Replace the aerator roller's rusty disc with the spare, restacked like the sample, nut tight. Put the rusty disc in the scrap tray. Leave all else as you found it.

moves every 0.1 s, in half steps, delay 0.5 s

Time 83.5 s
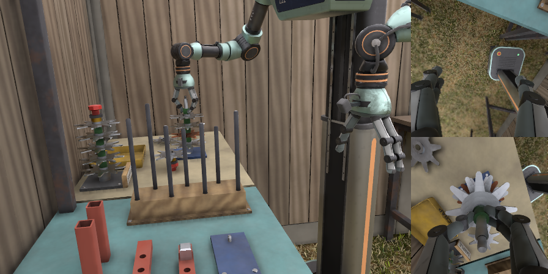C515 R475558579500600500595500468016t500484644i512516645m488518646e546498617 L583560414500600500465500594126t500575645i512426647m488426647e647460392

R500440500
R505448496
R520464480
R537484463499500498500
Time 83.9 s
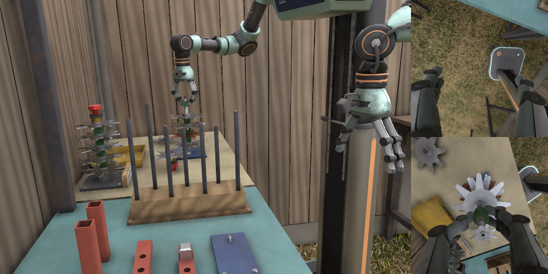C515 R475550579500600500595501468016t500484644i512516646m488518646e543493621 L583560414500600500465500594126t500575645i512426647m488426647e647460392

R551510441
R557534426497500500500
R554558424496500498500
R542574435
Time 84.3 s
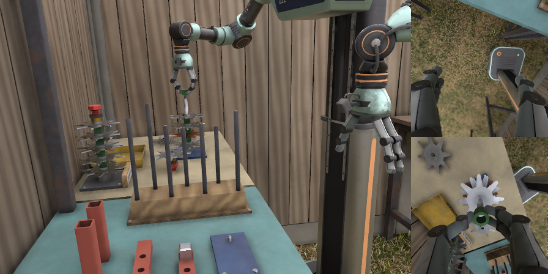C515 R476537579499600501595501468016t500484644i512516646m488518646e539484628 L583560414500600500465500594126t500575645i512426647m488426647e647460392

R532590442
R525598452
R522602462
R522604466
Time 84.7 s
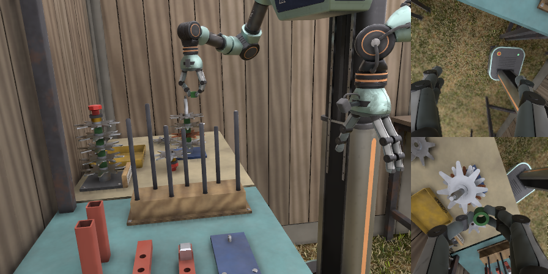C515 R486541566500600499595499468016t500484644i512516646m488518646e545497617 L583560414500600500465500594126t500575645i512426647m488426647e647460392

R524598472501500502500
R527594476
R530586480502500503500
R533576484
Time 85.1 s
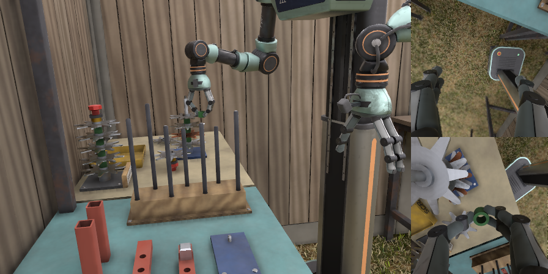C515 R492561554502600498595498468016t500484644i512516646m488518646e560513592 L583560414500600500465500594126t500575645i512426647m488426647e647460392

R532566486
R525556490
R516548495
R509542499
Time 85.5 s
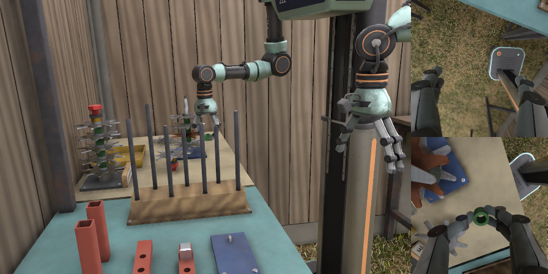C515 R497579548501600499595498469016t500484644i512516646m488518646e570516578 L583560414500600500465500594126t500575645i512426647m488426647e647460392

R504530499
R501520502
R500510503
hold
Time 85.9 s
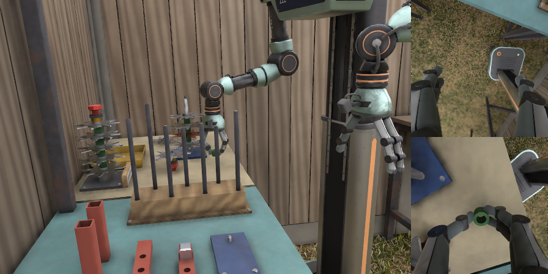C515 R503594545500600500595500469016t500484644i512516646m488518646e575516572 L583560414500600500465500594126t500575645i512426647m488426647e647460392

hold
R501498502
R501500502t500513495i500490497m500487496
R501502502t500504499i500497499m500496499
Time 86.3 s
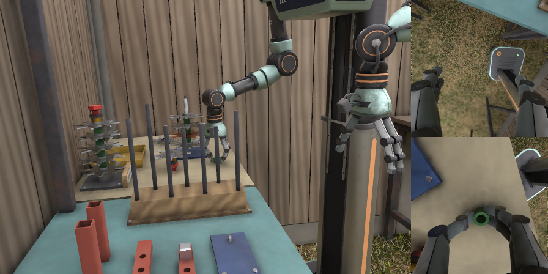C515 R504602544500600500595500469016t500484644i512516646m488518646e574516571 L583560414500600500465500594126t500575645i512426647m488426647e647460392

R500502500t500499500i500501500m500501500
Rt500498500i500502500m500502500
R501498502t500497500i500503500m500503500
R502486503t500497500i500504500m500504500
R501472502501500502500t500487500i500514500m500513500
R497456502501502502500t500479500i500521500m500520500
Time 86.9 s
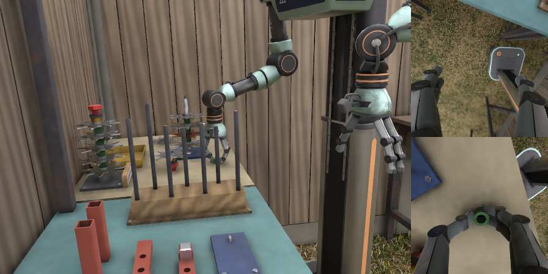C515 R504603544500600500595500468017t500483645i512516646m488518646e574516571 L583560414500600500465500594126t500575645i512426647m488426647e647460392

R491444501502504503500t500473500i500527500m500526500
R484434505505504506500t500471500i500529500m500529500
R476430505504504509500t500471500i500528500m500526500
R469428505505504511500t500481500i500520500m500518500
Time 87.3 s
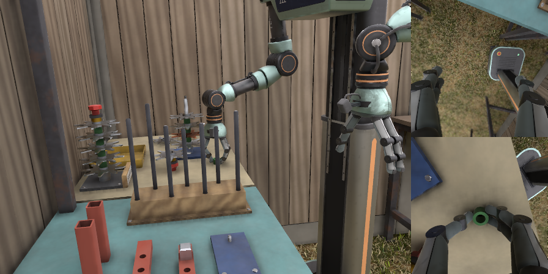C515 R504602544500600500595500468022t500480645i512518646m488521646e574516571 L583560414500600500465500594126t500575645i512426647m488426647e647460392

R468428506507506512500
R466432508507508512500
R463432507505508514500
R459434512506510515500t500499500
